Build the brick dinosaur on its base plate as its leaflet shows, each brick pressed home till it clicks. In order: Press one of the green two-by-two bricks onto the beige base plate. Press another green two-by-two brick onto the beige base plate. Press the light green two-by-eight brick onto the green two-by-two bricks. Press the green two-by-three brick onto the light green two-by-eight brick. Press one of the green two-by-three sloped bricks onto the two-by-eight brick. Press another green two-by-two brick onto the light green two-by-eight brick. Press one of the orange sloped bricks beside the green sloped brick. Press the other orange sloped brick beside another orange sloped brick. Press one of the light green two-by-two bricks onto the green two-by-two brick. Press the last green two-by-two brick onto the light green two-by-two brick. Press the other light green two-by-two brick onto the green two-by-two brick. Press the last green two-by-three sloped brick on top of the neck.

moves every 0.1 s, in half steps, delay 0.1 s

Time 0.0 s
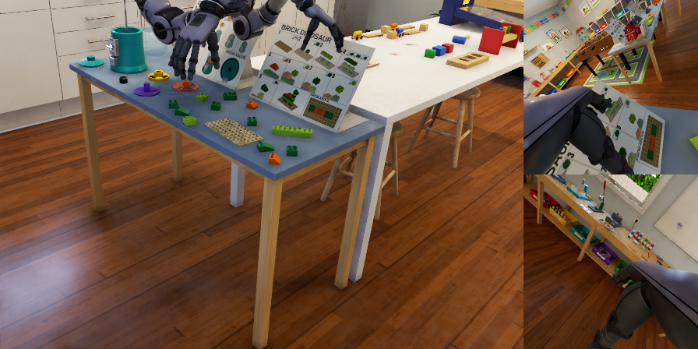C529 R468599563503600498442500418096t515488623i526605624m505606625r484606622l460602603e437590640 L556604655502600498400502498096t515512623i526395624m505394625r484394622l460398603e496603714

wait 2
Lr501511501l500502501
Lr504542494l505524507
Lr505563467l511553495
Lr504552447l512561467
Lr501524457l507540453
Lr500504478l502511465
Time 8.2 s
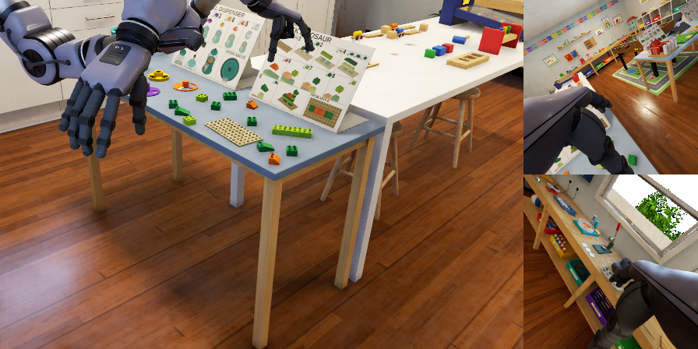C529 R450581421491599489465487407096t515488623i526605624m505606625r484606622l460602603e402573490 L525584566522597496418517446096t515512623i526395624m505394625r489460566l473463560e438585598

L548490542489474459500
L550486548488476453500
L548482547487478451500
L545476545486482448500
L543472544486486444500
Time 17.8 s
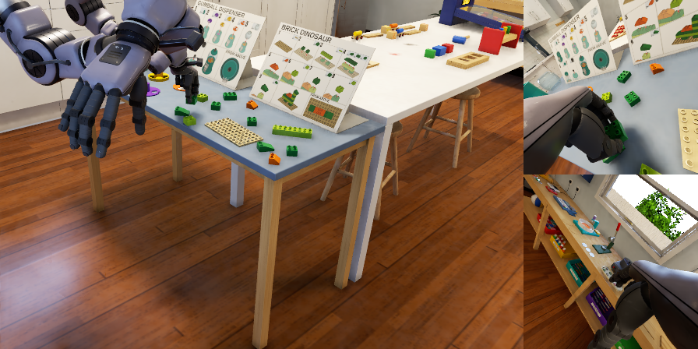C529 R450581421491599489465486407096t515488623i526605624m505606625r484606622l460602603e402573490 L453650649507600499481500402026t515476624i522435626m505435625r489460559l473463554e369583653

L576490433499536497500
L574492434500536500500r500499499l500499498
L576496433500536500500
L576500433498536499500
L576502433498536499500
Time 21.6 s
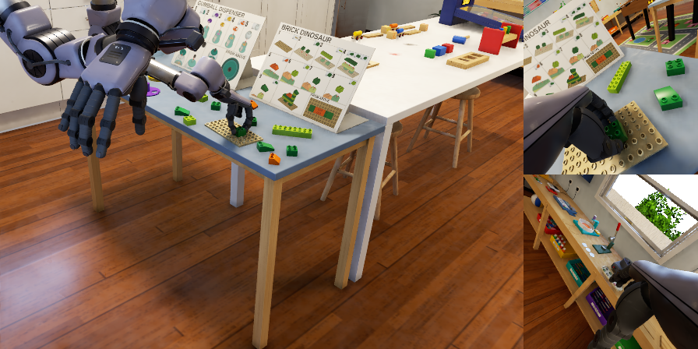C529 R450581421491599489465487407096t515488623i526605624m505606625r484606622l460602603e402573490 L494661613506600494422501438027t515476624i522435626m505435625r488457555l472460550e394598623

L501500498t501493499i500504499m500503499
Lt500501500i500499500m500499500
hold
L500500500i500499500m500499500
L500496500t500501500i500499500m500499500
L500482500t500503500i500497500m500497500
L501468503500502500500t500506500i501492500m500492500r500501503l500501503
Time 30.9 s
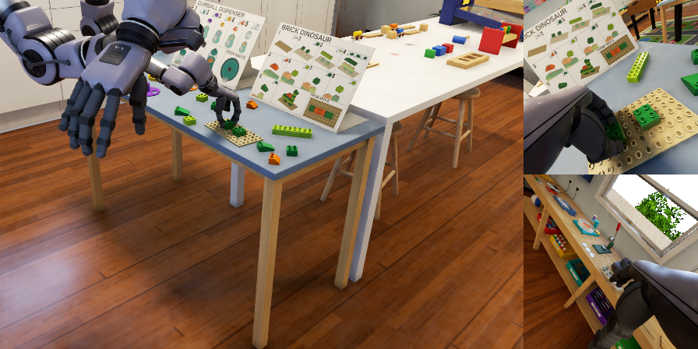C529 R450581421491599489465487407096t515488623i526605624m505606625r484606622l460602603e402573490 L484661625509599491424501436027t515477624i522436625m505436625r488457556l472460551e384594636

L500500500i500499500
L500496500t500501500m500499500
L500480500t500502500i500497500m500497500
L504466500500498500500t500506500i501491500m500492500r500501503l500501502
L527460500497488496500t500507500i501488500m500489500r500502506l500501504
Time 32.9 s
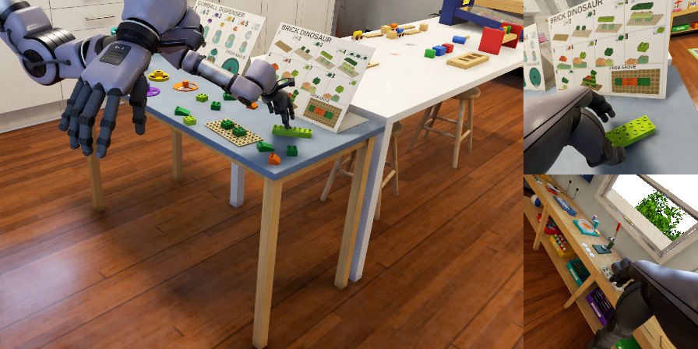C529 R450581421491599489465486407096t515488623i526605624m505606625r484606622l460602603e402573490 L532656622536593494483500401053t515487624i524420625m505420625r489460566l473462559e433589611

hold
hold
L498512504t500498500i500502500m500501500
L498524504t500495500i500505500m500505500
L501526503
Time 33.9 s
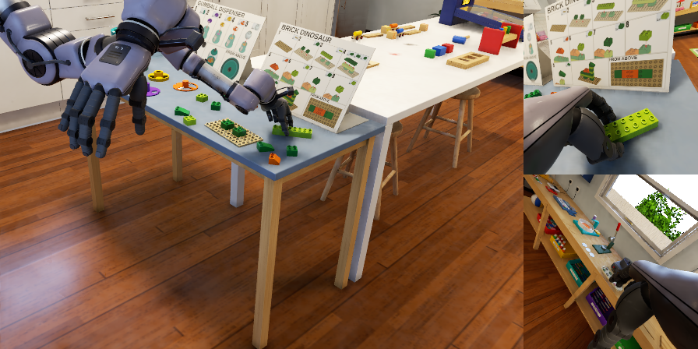C529 R450581421491599489465487407096t515488623i526605624m505606625r484606622l460602603e402573490 L532663622537593494484500401038t515480624i523428625m505427625r489460566l473462559e436587609

Lt500496500i499506500m500504500
Lt500496500i499506500m500504500
Lt501500500i500501500m500504501
L500496500m500504501
L498486499500504500500t500497499i500503499m500500499
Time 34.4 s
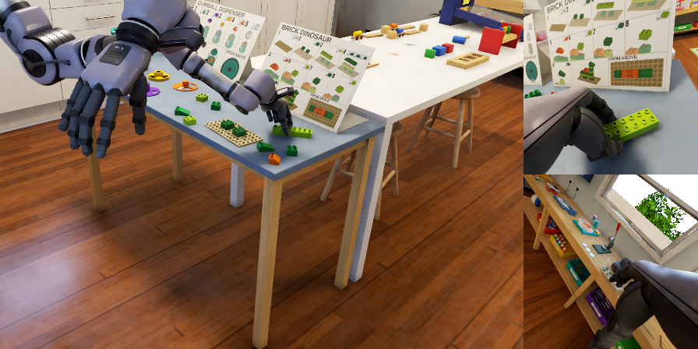C529 R450581421491599489465487407096t515488623i526605624m505606625r484606622l460602603e402573490 L532663622537593494484500401030t515477625i522433626m505433625r489460566l473462559e436587609

L494474499500508500500t500485497i499509498m500504498r500500499l500500499
L477462502500518500500t501474493i499514496m500509496r500500497l500500497
L456456498500526500500
L438462498500532500500t503477493m500510496r500500497
L430468496500534500500t504475492i499515495m500511495r500500497l500500498
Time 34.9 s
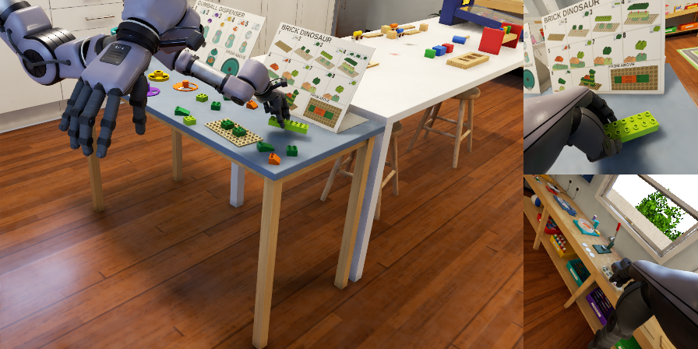C529 R450581421491599489465487407096t515488623i526605624m505606625r484606622l460602603e402573490 L527655622536593490472500404027t513475624i522434626m505433625r489460564l473462557e424592616

L428476495501534498500t505472491i499516495m500513495l500500498
L428484495499534497500t505471490i499517495r500500497l500500498
L424490495498534499500m500513495r500499497l500499498
L424492495500534500500l500499498
L427496494500534500500i499517494r500499497l500499498
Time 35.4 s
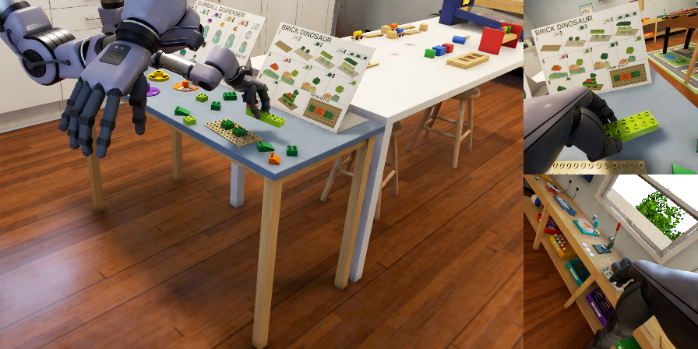C529 R450581421491599489465487407096t515488623i526605624m505606625r484606622l460602603e402573489 L508649620532593479444501417026t514475624i522434626m505434625r489459559l473462554e399596631

L427502494498534499500
L437512497498530499500
L450520497500526500500r500499499l500499499
L472522497499514502500t503474491i499515495m500511495
L491522500497506501500t503479494i499513496m500508497r500499499l500499499
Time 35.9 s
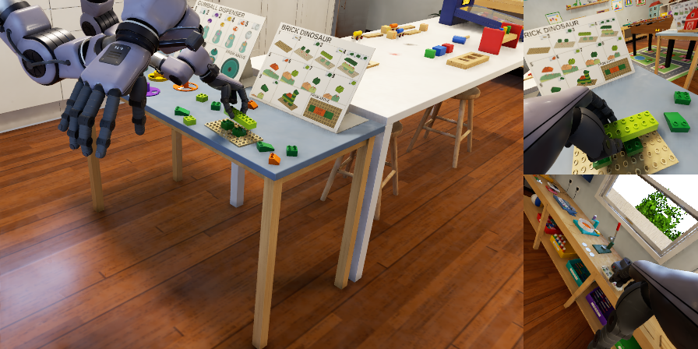C529 R450581421491599489465487407096t515488623i526605624m505606625r484606622l460602603e402573490 L490651619525593472423501436026t515475624i522435626m505434625r488458556l472461552e382592642

L500516500
L502508501500500500500
hold
hold
hold
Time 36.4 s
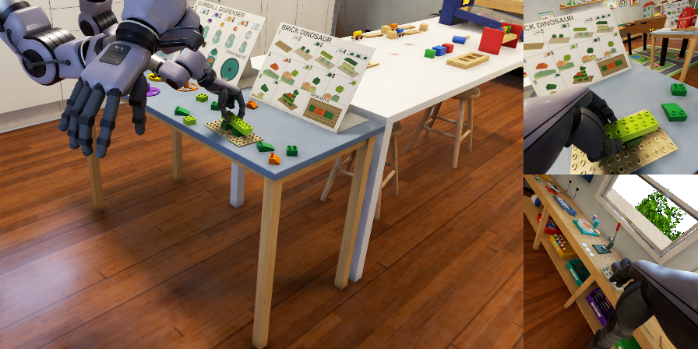C529 R450581421491599489465487407096t515488623i526605624m505606625r484606622l460602603e402573490 L489654619524593471422500438026t515475624i522435626m505434625r488457555l472460551e381592642

L500500500499500497500t503477493m500509497
L498500499495498493500t503476493i499514496
L496504500488496487500
L496504500m500510496
L497504501t503474492i499515495m500511496
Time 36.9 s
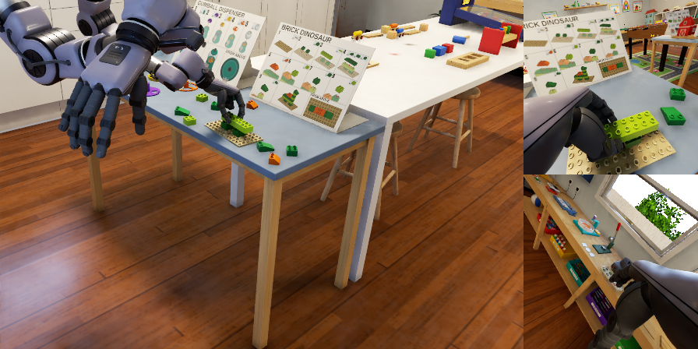C529 R450581421491599489465487407096t515488623i526605624m505606625r484606622l460602603e402573490 L488655619530589466423502437026t515475624i522434626m505434625r488457555l472460551e380591642

L501504498499500497500t503476493i499514495m500510496
hold
L500506500
L500506500
L500508500
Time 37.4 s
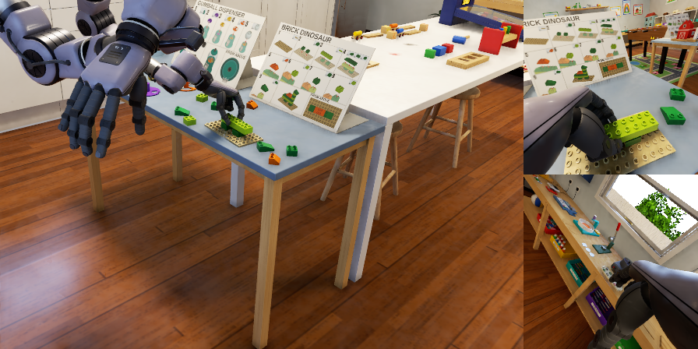C529 R450581421491599489465487407096t515488623i526605624m505606625r484606622l460602603e402573490 L488656619531589466423503437026t514475624i522435625m505434625r488457555l472460551e379591642

L500512500t503474492i499515496m500510496
L498514499t504471490i499516495m500512495
L497518501t504468488i499518494m500513495
L497522501t504466487
L497524501i498519494
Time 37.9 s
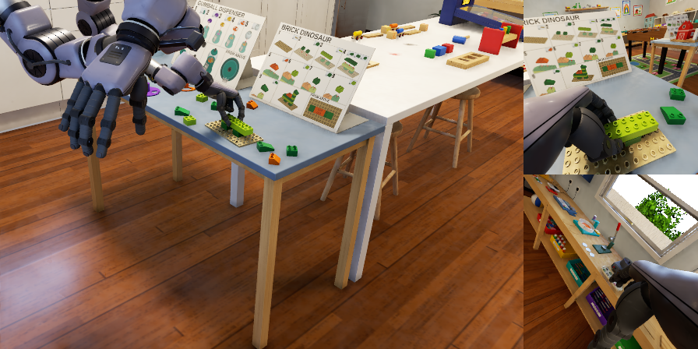C529 R450581421491599489465487407096t515488623i526605624m505606625r484606622l460602603e402573490 L489657619531588466423503437026t515475624i522435625m505435624r488457555l472460551e379591642

L498522499m500514495
L498500499
hold
hold
hold
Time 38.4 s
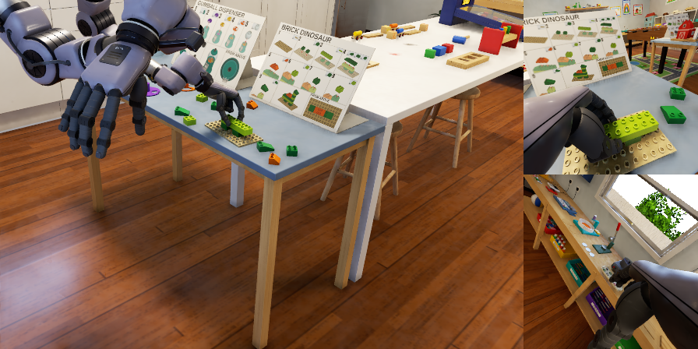C529 R450581421491599489465487407096t515488623i526605624m505606625r484606622l460602603e402573490 L489657619531589466423503437026t514475624i522435626m505435625r488457555l472460551e380591642

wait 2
L500502500t503477493i499512496m500509496
Lt501495499i500503499m500502499
Lt500501500i500499500m500499500
L500500500
Li500499500m500499500
L498496499t500500499i500499500m500499500
L498480499t500503500i500496500m500496500
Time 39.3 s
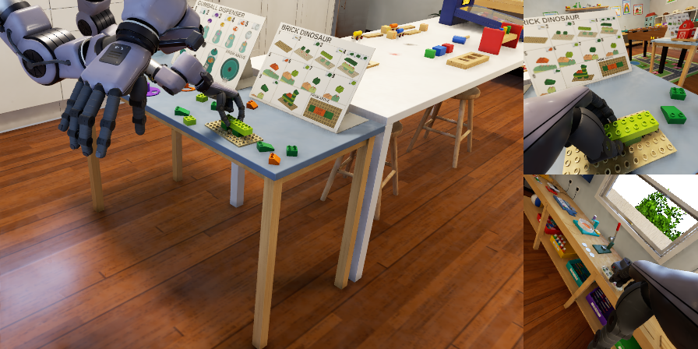C529 R450581421491599489465487407096t515488623i526605624m505606625r484606622l460602603e402573490 L489656619531589466423503437030t514478624i522433626m505432625r488457555l472460551e380591642

L499462506499496502500t500506500i501491499m500492500r500501504l500501503
L498458535501484503500t501508500i501490499m500490500r500501505l501502505
L494466564503472504500t501508500i501490499m500490500r500500506l501502506
L489478584503464504500t500504500i501494500m500495500r500501506
L491486589503460504500l500500503
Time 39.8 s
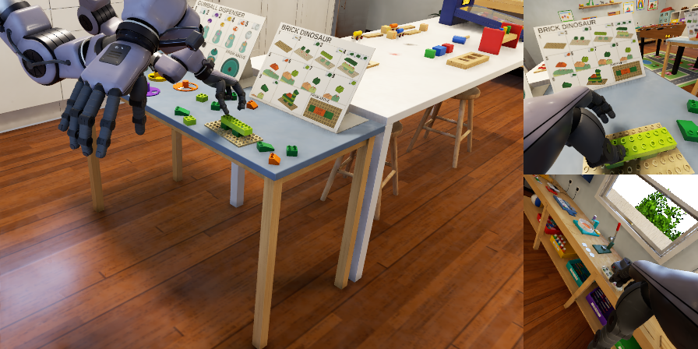C529 R450581421491599489465487407096t515488623i526605624m505606625r484606622l460602603e402573490 L487648628534590471432502426051t515486624i523421625m505421625r488458561l473462557e379588648

L490494591503460504500r500502504l500500502
L491498589503462504500
L490500591503462504500
L492502592501462503500
L492504592500460504500
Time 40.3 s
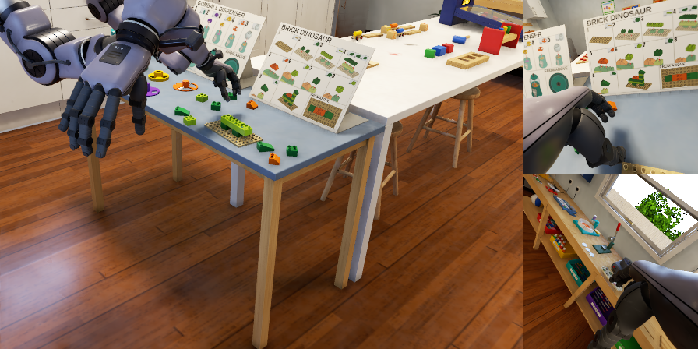C529 R450581421491599489465487407096t515488623i526605624m505606625r484606622l460602603e402573490 L485647653539591485462501407052t515487624i524419625m505420625r489460566l473462559e383581662

L492506592502460505500
L493508590502462505500
L492510588500462504500
L491514589500462504500
L493518590500462504500
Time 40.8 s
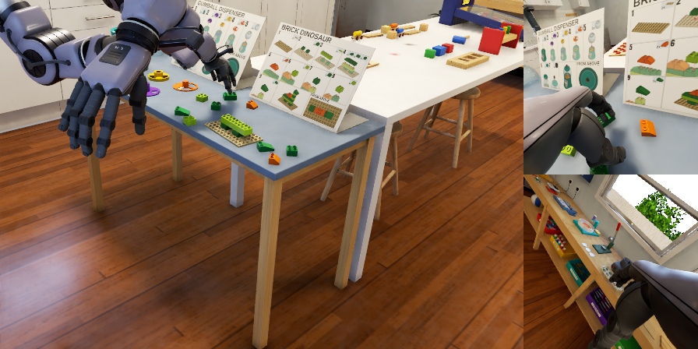C529 R450581421491599489465487407096t515488623i526605624m505606625r484606622l460602603e402573490 L483649678538593499498500400052t515487624i524419625m505420625r489460566l473462559e390574671

L493522577500466504500
L494526560500470504500
L497526537501480503500
L499524515501488503500
L498514504
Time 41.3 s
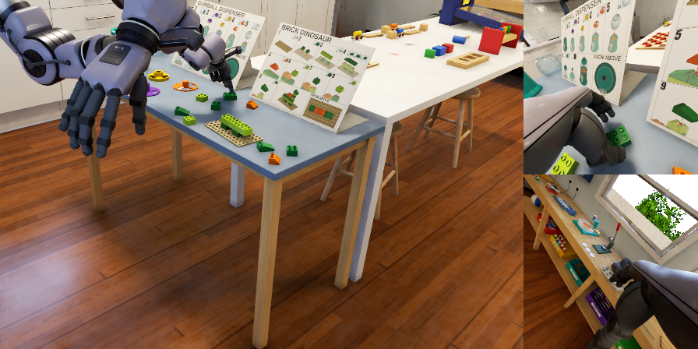C529 R450581421491599489465487407096t515488623i526605624m505606625r484606622l460602603e402573490 L482655694534594508523499403052t515487624i524419625m505420625r489460566l473462559e398574671

hold
hold
L500512500501502498500t500498500i500502500m500501500
L500522500t500495500i500505500m500505500
L498526499
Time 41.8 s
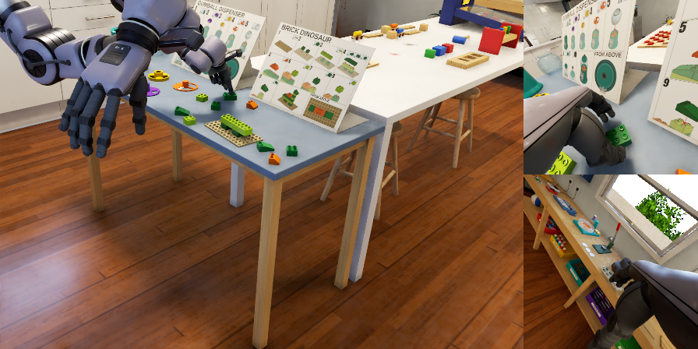C529 R450581421491599489465487407096t515488623i526605624m505606625r484606622l460602603e402573490 L481658695534594508524500403051t515486624i523420625m505421625r489460566l473462559e398576669

L500522500501500498500t500495500i500505500m500504500
L500518500t500496500i500505500m500504500
L500510500m500504500
L501504498t500497500i500504500m500504500
Lt500497500i500504500m500504500
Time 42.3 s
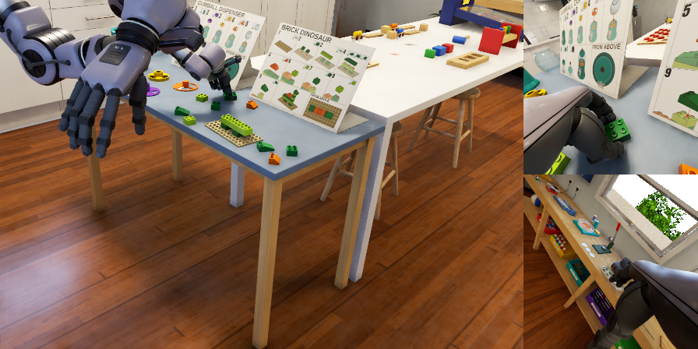C529 R450581421491599489465487407096t515488623i526605624m505606625r484606622l460602603e402573490 L481663694535593509524500403037t515480624i523428625m505428625r489460566l473462559e399579665

Lt500496500i500504500m500504500
Li500504500m500504500
Lt500496500i500504500m500504500
L500496500t500501500i500504500m500499500
L500482500500504500500t501495499i500502499m500502499
